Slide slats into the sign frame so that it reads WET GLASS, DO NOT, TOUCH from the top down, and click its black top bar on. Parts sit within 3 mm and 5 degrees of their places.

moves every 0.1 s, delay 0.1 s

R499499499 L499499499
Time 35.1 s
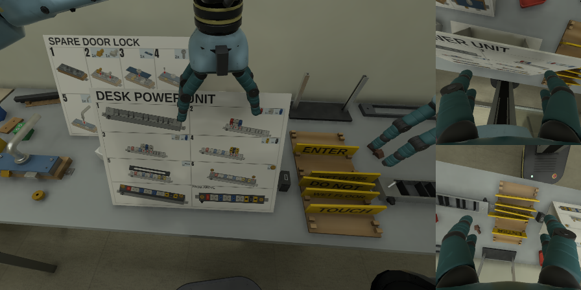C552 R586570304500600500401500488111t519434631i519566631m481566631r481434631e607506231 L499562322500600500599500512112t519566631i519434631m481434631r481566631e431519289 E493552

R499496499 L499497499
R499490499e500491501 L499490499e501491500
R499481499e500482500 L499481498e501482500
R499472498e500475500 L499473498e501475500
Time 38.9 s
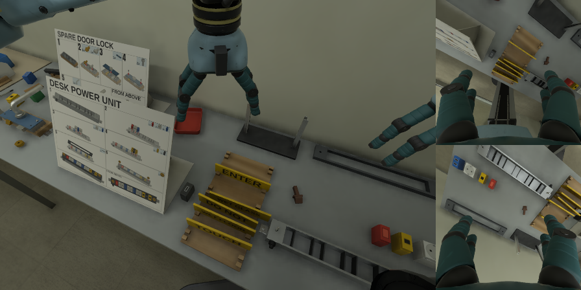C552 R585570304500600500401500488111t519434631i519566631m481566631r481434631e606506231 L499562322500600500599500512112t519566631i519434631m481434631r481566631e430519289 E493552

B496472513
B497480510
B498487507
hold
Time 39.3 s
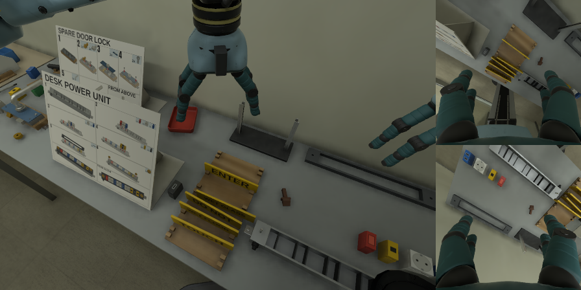C552 R585571304500600500401500488111t519434631i519566631m481566631r481434631e606506232 L498562322500600500599500512112t519566631i519434631m481434631r481566631e430519289 E493552

hold
hold
hold
hold
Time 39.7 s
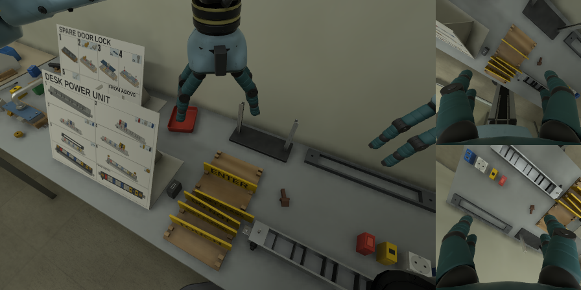C552 R585570304500600500401500488111t519434631i519566631m481566631r481434631e607506231 L499562322500600500599500512112t519566631i519434631m481434631r481566631e431519289 E493552

hold
Re512513504
Re525530507
Re534545512
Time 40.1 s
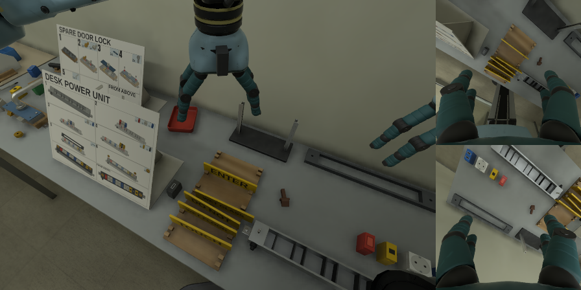C552 R586570304500600500401500488111t519434631i519566631m481566631r481434631e608507231 L499562322500600500599500512112t519566631i519434631m481434631r481566631e431519289 E493552

Re534551516
Re530552520
Re524551522
Re518547523
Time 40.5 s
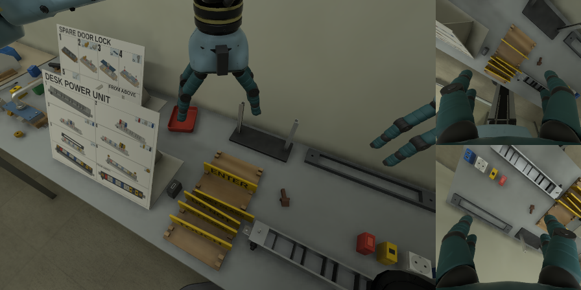C552 R586570304500600500401500488111t519434631i519566631m481566631r481434631e619523236 L499562322500600500599500512112t519566631i519434631m481434631r481566631e431519289 E493552

Re513542522
Re509536520
Re506530517
Re503523516
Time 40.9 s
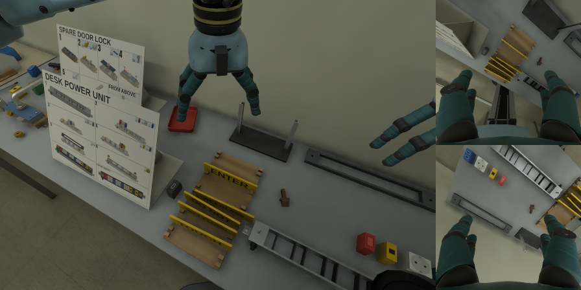C552 R586570304500600500401500488111t519434631i519566631m481566631r481434631e624539242 L499562322500600500599500512112t519566631i519434631m481434631r481566631e431519289 E493552

Re502519514
Re502516511
Re501512509
R496501499500499500500t500507500i500493500m500493500r500507500e501510510 L496500498
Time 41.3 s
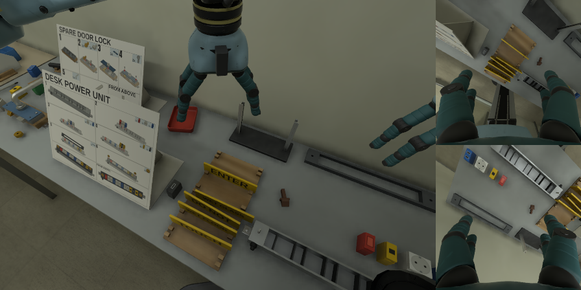C552 R586570304500600500401500488111t519434631i519566631m481566631r481434631e625546247 L499562322500600500599500512112t519566631i519434631m481434631r481566631e431519289 E493552

R488506502500496500500t500512500i500488500m500488500r500512500 L487500497
R477511505500493499500t500512500 L475499496
R463519509500488499500t500511500i500489500m500489500r500511500 L459499495
R453525511501484499500t500511500i500489500m500489500r500511500 L446499493
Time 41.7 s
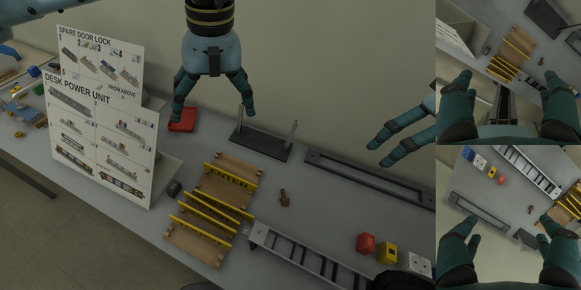C552 R582572305500600500401500484095t519445631i519556632m481556632r481444632e625549251 L495562322500600500599500512112t519566631i519434631m481434631r481566631e426519289 E493552

R446528512501482499500t500511500i500489500m500489500r500511500 L439500492
R443530510501480500500t500511500i500489500m500489500r500511500 L436499491
R441530508501480500500t500511500i500489500m500489500r500511500 L435499491
R441530505502479500500t500511500i500489500m500489500r500511500 L435499491e454509472
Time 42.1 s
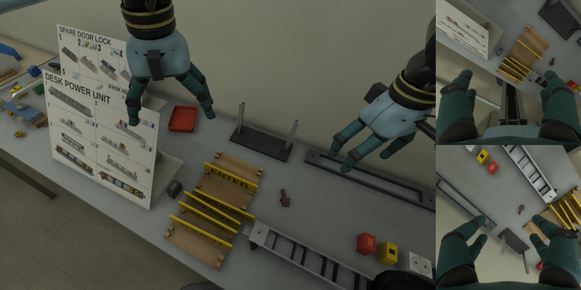C552 R565582310502600500407502464071t519457631i519545632m481545632r481455632e622549265 L476562319501600501599499512112t519566631i519434631m481434631r481566631e410521283 E493552

R441529502502480500500t500512500i500489500m500489500r500511500e473507549 L435500491
R441529498502481500500t500511500i500489500m500489500r500511500e469507549 L436499491
R440529494501483500500t500506500i500489500m500489500r500511500 L438499491
R440529491501485500500t500504499i500494499m500494499r500506499 L443499492
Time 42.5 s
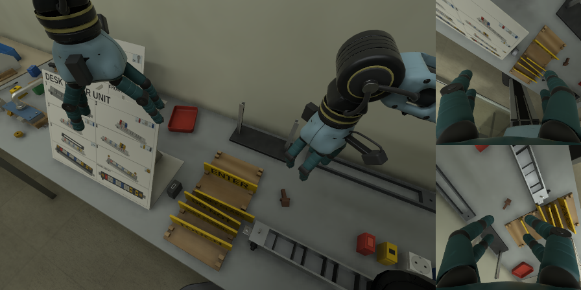C552 R545593311503600502418504442045t519471632i519532632m481532632r481467632e613551283 L454562316501600501599499512112t519566631i519434631m481434631r481566631e393525272 E493552

R441528487501486501500t500502499r500502499 L454499494
R441527484501486501500t500508498i500490497m500490497r500510497 L467500495
R442526480501486501500t500501500i500498500m500498500r500502500 L482500497
R443525476501486500500t500507498i500488497m500488497r500512497
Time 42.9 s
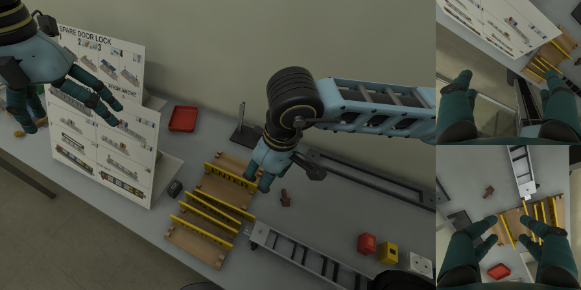C552 R524603307504600503430505429033t519476630i519525631m481525631r481474631e598555299 L437562314501600500599499512112t519566631i519434631m481434631r481566631e385530263 E493552

R444524474501486501500t500497501i500503501m500503501r500498501
R444524473501486501500i500503501m500503501
R444524473501486501500
R447526473501486500500
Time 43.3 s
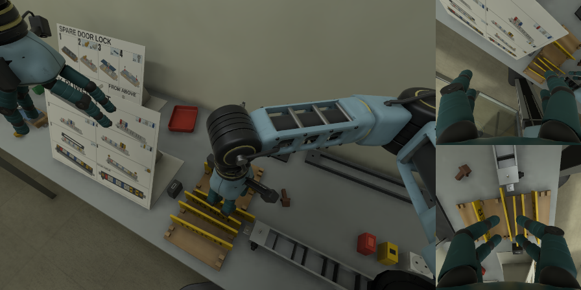C552 R502613298504600505445507417029t519477631i519523631m481523631r481478630e572562310 L435562314500600500599500512112t519566631i519434631m481434631r481566631e384530262 E493552

R455528477501488501500e451511504
R466530482500491501500
R479530489
R489527494
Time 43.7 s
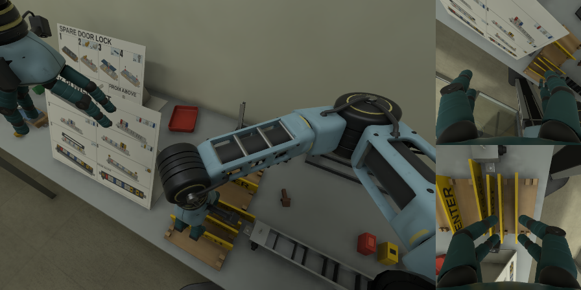C552 R488621291504600506457508410032t519476631i519524631m481524631r481476631e559565311 L435562314500600500599500512112t519566631i519434631m481434631r481566631e384530262 E493552

R496517498 L502499499
hold
hold
R501500499
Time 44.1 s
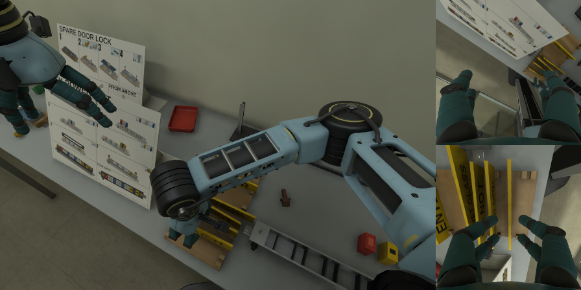C552 R485629290504600506458507410032t519476631i519524631m481524631r481476631e555568310 L435562314500600500599500512112t519566631i519434631m481434631r481566631e384530262 E493552

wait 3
R501499499 L502499498
hold
L502498498
hold
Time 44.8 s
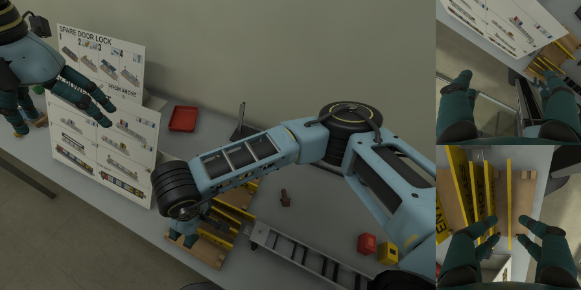C552 R485629290503600506458507410032t519476631i519524631m481524631r481476631e555568310 L435562314500600500599500512112t519566631i519434631m481434631r481566631e384530262 E493552

L502499499
hold
Rt500501500i500499500m500499500r500501500
R501503498t500505500i500495500m500495500r500505500
R500509497
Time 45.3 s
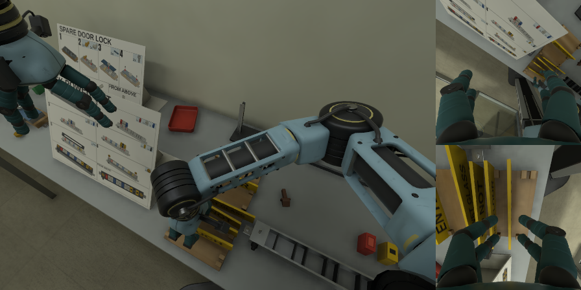C552 R485629290503600506458507410032t519476631i519524631m481524631r481476631e555568310 L435562314500600500599500512112t519566631i519434631m481434631r481566631e384530262 E493552

R500515497t500505500i500495500m500495500
R500518498t500505500i500495500m500495500r500504500
R501519499t500505500i500495500m500495500r500504500
R502517500t500505500i500495500m500495500r500504500
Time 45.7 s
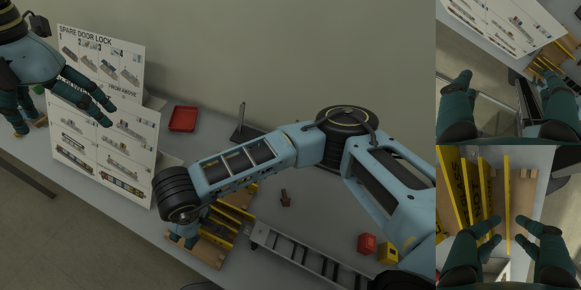C552 R484633289503600506458507410020t519482631i519519631m481519631r481481631e555571310 L435562314500600500599500512112t519566631i519434631m481434631r481566631e384530262 E493552

R502514500t500505500i500495500m500495500r500504500
R502510500t500505500i500495500m500495500r500504500
Rt500505500i500495500m500495500r500504500
R501502499t500505500i500495500m500495500r500504500
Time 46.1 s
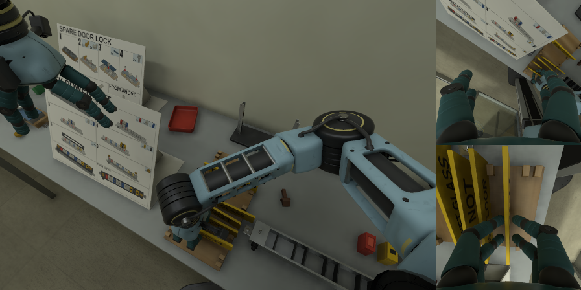C552 R485639289503600506458507410007t519489631i519512631m481512631r481486631e555573309 L435562314500600500599500512112t519566631i519434631m481434631r481566631e384530262 E493552

Rt500505500i500495500m500495500r500504500
Rt500500499i500499500m500500499r500504500
Rm500501500r500502501
Rt500508497i500490496m500490496r500508497
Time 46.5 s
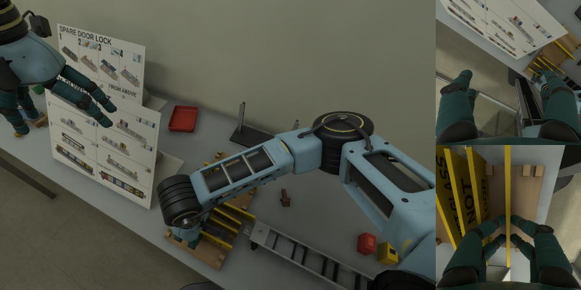C552 R484639289503600506458507410003t519491632i519510632m481510631r481490631e555573309 L435562314500600500599500512112t519566631i519434631m481434631r481566631e384530262 E493552

Rt500514494i500481490m500481491r500516492
Rt500517492i500475486m500475487r500522487
R501494499
R501484499
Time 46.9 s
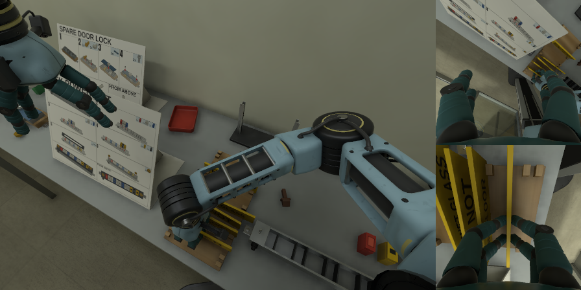C552 R485639289503600506458507410000t519493631i519509631m481508631r481492631e555573309 L435562314500600500599500512112t519566631i519434631m481434631r481566631e384530262 E493552

R500471499
R501458499m500478488
R504450504
R511447514
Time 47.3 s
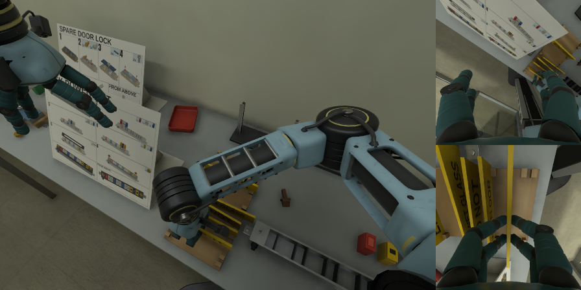C552 R485628289503600506458507410000t519493630i519509631m481508631r481492630e556568310 L435562314500600500599500512112t519566631i519434631m481434631r481566631e384530262 E493552

R519452527500500501500
R526460540
R531468547499500501500
R534471550499501501500
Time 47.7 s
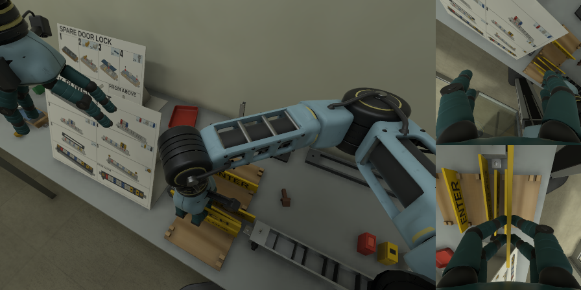C552 R490614298501600506458506410000t519493630i519509631m481508631r481492630e563562311 L435562314500600500599500512112t519566631i519434631m481434631r481566631e384530262 E493552

R534472550
R533472551500501501500
R533472551500501501500
R533473551500501501500
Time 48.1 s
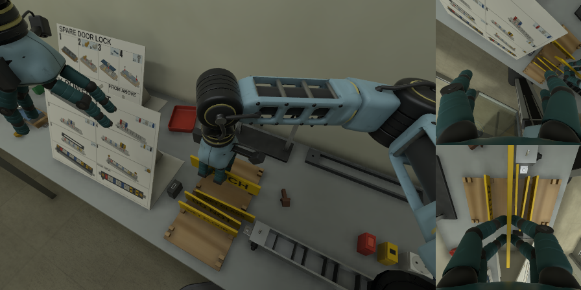C552 R501604316500600505457504410000t519493630i519509631m481508631r481492630e577556309 L435562314500600500599500512112t519566631i519434631m481434631r481566631e384530262 E493552

R534475551500501501500
R534478552500501501500
R535483552500501501500
R535487554500501501500
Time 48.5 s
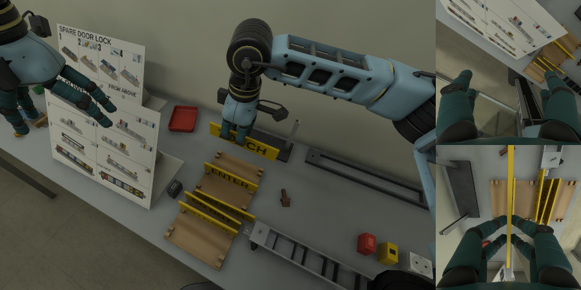C552 R512595334498600504456502410000t519493630i519509631m481508631r481492630e584553307 L435562314500600500599500512112t519566631i519434631m481434631r481566631e384530262 E493552

R536492555
R536496555501501501500
R535499554501501501500
R533501551501501501500t500514494i500475486
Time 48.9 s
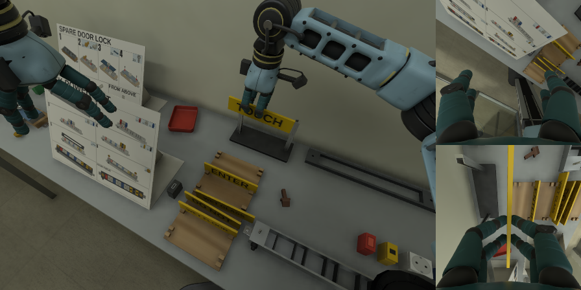C552 R526591356496600502455500411000t519493630i519509631m481508631r481492630e585551306 L435562314500600500599500512112t519566631i519434631m481434631r481566631e384530262 E493552

R527505542
R519511529501501500500
R511511516
hold
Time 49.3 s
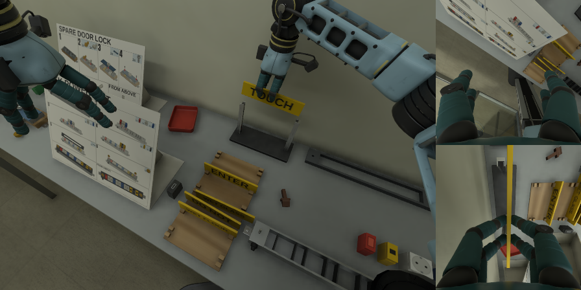C552 R535593371495600502454499411000t519493631i519509631m481508631r481492630e582551308 L435562314500600500599500512112t519566631i519434631m481434631r481566631e384530262 E493552

R501503501
hold
hold
hold
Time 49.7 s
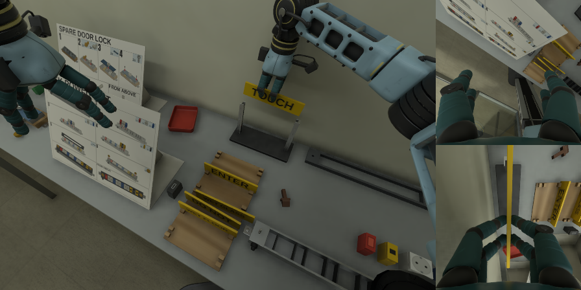C552 R536595372495600502454500411000t519493631i519509631m481508631r481492630e581551308 L435562314500600500599500512112t519566631i519434631m481434631r481566631e384530262 E493552

hold
hold
R500499498
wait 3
R500504498500498499500
R500509498500497499500
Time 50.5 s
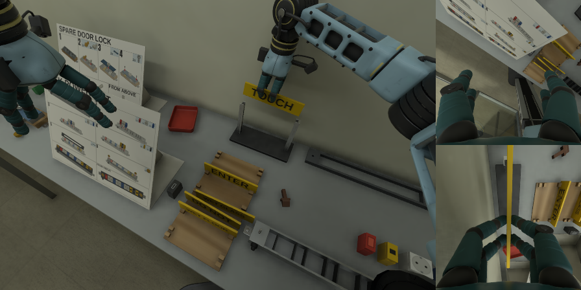C552 R535595372495600503454500411000t519493631i519509631m481508631r481492630e582551308 L435562314500600500599500512112t519566631i519434631m481434631r481566631e384530262 E493552

R500512498500497499500
R500512499
R500511499
R501509499
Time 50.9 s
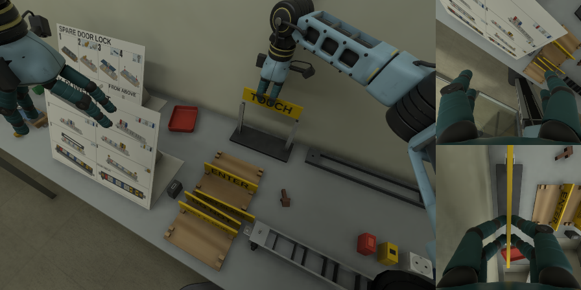C552 R535599372496600502457501410000t519493631i519509631m481508631r481492630e581553308 L435562314500600500599500512112t519566631i519434631m481434631r481566631e384530262 E493552

R502506498
R503504497
R502503497499500498500
R501503498499500497500
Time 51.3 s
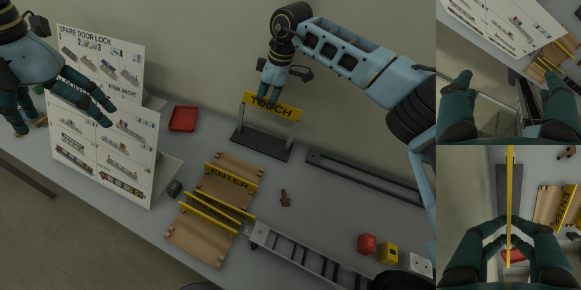C552 R536602371497600502457501410000t519493631i519509631m481508631r481492630e582554307 L435562314500600500599500512112t519566631i519434631m481434631r481566631e384530262 E493552

R499504499498500496500
R499505500
R498507500499500498500
R499507500
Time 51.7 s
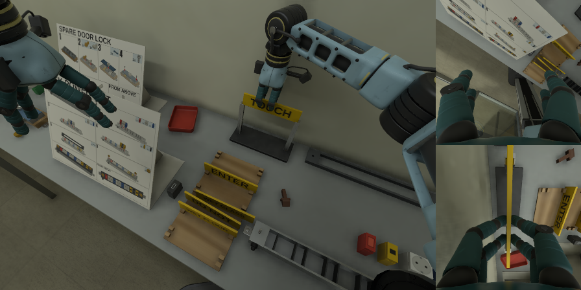C552 R536604371500600500457500410000t519493631i519509631m481508631r481492630e580554308 L435562314500600500599500512112t519566631i519434631m481434631r481566631e384530262 E493552

R500505499
hold
hold
hold
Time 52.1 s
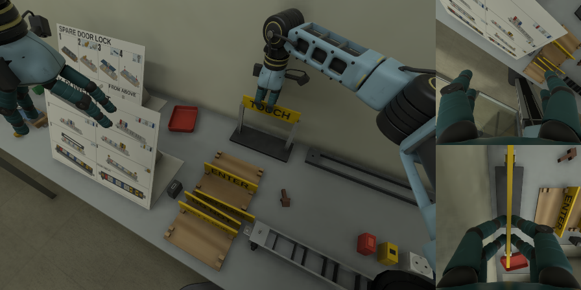C552 R536605371501600500457500410000t519493631i519509631m481508631r481492630e579555308 L435562314500600500599500512112t519566631i519434631m481434631r481566631e384530262 E493552

R500510499
R500521499
R500533499
R500539499
R500542499
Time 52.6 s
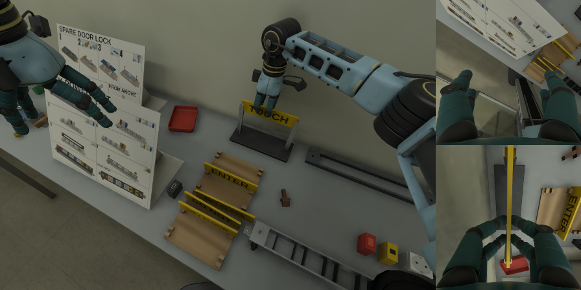C552 R535613372501600500457500410000t519493631i519509631m481508631r481492630e578559308 L435562314500600500599500512112t519566631i519434631m481434631r481566631e384530262 E493552

R500542499501500500500
R500542498
R501540498
R501532499
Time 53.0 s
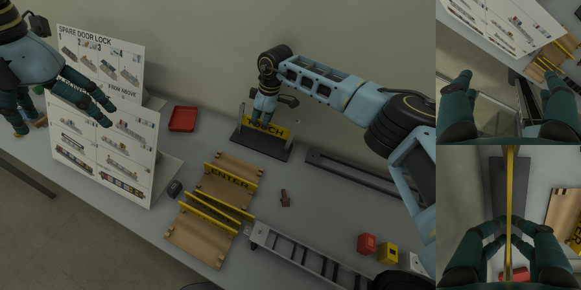C552 R535627372501600500457500410000t519493631i519509631m481508631r481492630e577564308 L435562314500600500599500512112t519566631i519434631m481434631r481566631e384530262 E493552

R500523499
R500516499
R500511499
R501506499
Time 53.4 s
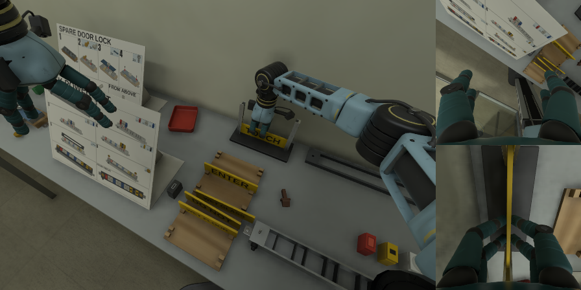C552 R535637372501600500457501410000t519493631i519509631m481508631r481492630e576568307 L435562314500600500599500512112t519566631i519434631m481434631r481566631e384530262 E493552

hold
hold
hold
Rt500510495i500481490m500483491r500516491
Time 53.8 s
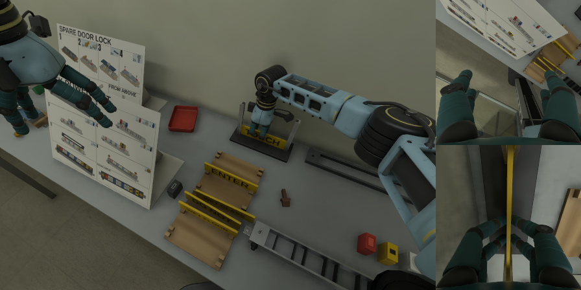C552 R536638372501600500457501410000t519493631i519509631m481508631r481491630e575569308 L435562314500600500599500512112t519566631i519434631m481434631r481566631e384530262 E493552

R500498499t500504498i500493497m500494497r500506497
Rt500499500i500501500m500501500r500499500
R500495499t500497500i500503500m500503500r500497500
R500486498t500497500i500503500m500503500r500497500
R501474498
R501459498t500498500
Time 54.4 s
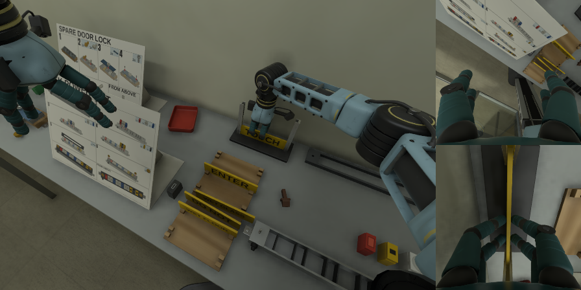C552 R535636371501600500457501410006t519489631i519512631m481511631r481488631e576568307 L435562314500600500599500512112t519566631i519434631m481434631r481566631e384530262 E493552

R500448499t500498500m500501500
R500440499m500501500
R499437498
R498437494
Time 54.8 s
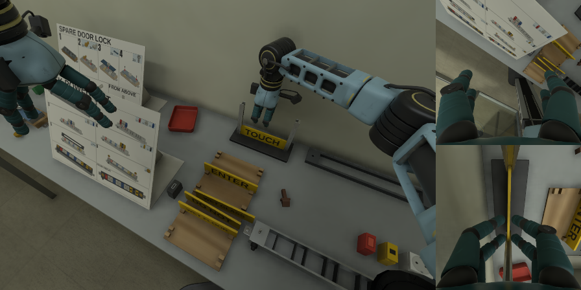C552 R536618371501600501457501410009t519487631i519513631m481512631r481488631e579561308 L435562314500600500599500512112t519566631i519434631m481434631r481566631e384530262 E493552

R494440488498500500500
R486457473496500501500
R477475458493500503500e507490498
R472494448492500504500e510501496
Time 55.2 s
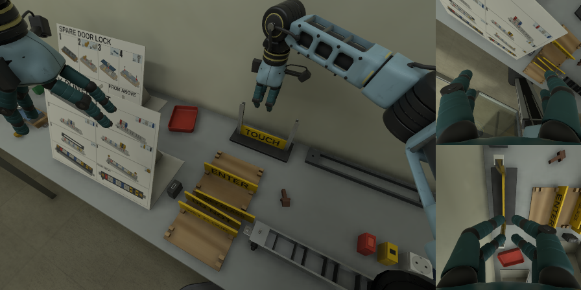C552 R532599366500600499456499410009t519487631i519513631m481513631r481488631e581554308 L435562314500600500599500512112t519566631i519434631m481434631r481566631e384530262 E493552

R470505445491500504500e507507497
R470514444490500504500e504513498
R470519445490500505500
R471523446491500505500
